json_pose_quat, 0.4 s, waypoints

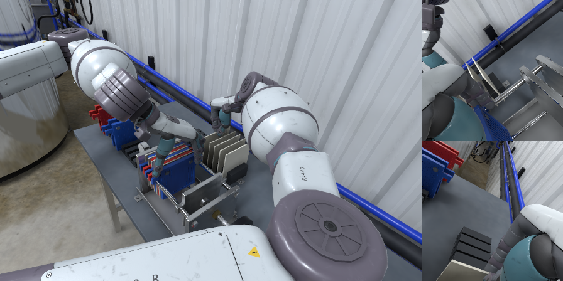R 831 29 144, 1 9 -100, 21 97 9, 0, tips 21 47 153, 25 65 155, 9 54 89. L 605 -48 163, 1 0 -100, -99 14 -1, 111, tips 21 9 153, 29 -115 157, 6 -129 154. Base. Camera 323 -443 605, 57 57 -59, 74 -66 9
{"right": {"position": [0.831, 0.029, 0.144], "rotation": [0.002, 0.106, 0.993, 0.044], "gripper": 0.000, "thumb": [0.021, 0.047, 0.153], "index": [0.025, 0.065, 0.155], "middle": [0.009, 0.054, 0.089]}, "left": {"position": [0.605, -0.048, 0.163], "rotation": [0.004, -0.656, 0.754, -0.002], "gripper": 0.111, "thumb": [0.021, 0.009, 0.153], "index": [0.029, -0.115, 0.157], "middle": [0.006, -0.129, 0.154]}, "base": [0.000, 0.000, 0.000]}

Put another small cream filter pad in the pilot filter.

{"right": {"position": [0.831, 0.028, 0.193], "rotation": [0.003, 0.106, 0.993, 0.047], "thumb": [0.022, 0.057, 0.149], "index": [0.027, 0.055, 0.151], "middle": [0.009, 0.054, 0.083]}, "left": {"position": [0.605, -0.047, 0.166], "rotation": [0.005, -0.659, 0.752, -0.005], "gripper": 0.117, "thumb": [0.022, 0.013, 0.152], "index": [0.029, -0.119, 0.157], "middle": [0.006, -0.133, 0.153]}}
